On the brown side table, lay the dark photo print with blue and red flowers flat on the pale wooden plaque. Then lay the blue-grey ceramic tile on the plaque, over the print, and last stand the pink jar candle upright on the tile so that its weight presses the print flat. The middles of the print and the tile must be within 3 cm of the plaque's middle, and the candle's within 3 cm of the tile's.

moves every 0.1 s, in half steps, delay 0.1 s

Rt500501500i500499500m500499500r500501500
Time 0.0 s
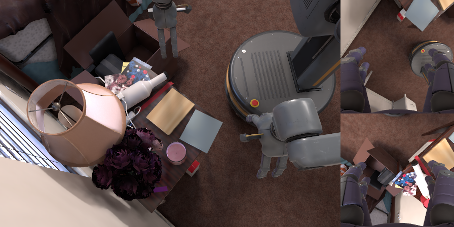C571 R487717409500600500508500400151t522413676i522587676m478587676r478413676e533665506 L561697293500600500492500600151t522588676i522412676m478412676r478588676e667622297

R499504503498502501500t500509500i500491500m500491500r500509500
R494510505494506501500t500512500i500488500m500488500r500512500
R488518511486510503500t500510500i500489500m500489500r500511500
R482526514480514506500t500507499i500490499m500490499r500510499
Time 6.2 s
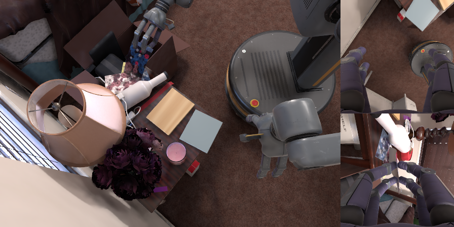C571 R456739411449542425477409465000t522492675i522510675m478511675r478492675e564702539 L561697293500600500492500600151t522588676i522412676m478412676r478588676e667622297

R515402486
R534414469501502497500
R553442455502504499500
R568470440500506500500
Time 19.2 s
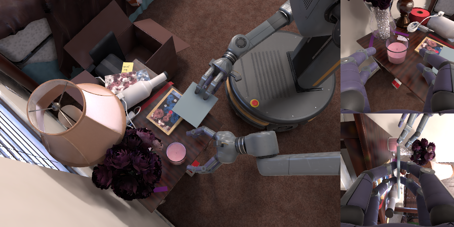C571 R519748359439509422494400493000t522493675i522511676m478510675r478492674e644746475 L510743298415553501501500600107t522564676i522437676m478436676r478564676e644638282

R438506550498506501500e465510516
R456518536e470508520
R478530518500504500500e477506521
R492536506e488502515
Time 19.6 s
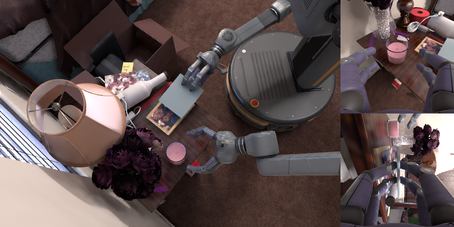C571 R506751369436508423494400494000t522493675i522511676m478510675r478492674e636748479 L510743298415553501501500600107t522564676i522437676m478436676r478564676e644638282

R498532501
R500528500
R502526499
R502524499e511498486
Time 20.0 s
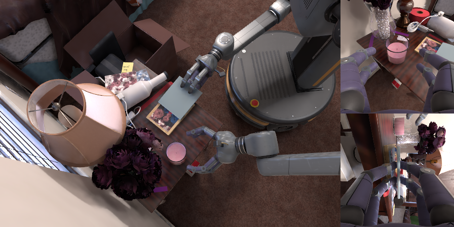C571 R506758369436509424494400494000t522493675i522511676m478510675r478492674e635748480 L510743298415553501501500600107t522564676i522437676m478436676r478564676e644638282

R502524499e506498490
R503520501
hold
R500504500
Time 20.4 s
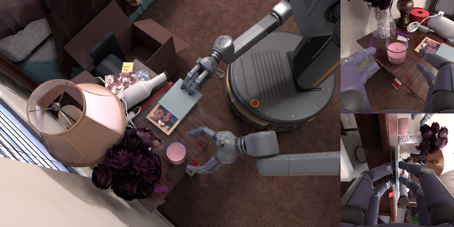C571 R506762369435508424495400494000t522492675i522510675m478510675r478492674e637748477 L510743298415553501501500600107t522564676i522437676m478436676r478564676e644638282

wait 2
Rt500516492i500475487m500477488r500522489
Rt500501500i500499500m500499500r500501500
Rt500499500i500501500m500501500r500499500
Rt500498499i500503500m500502500r500498499
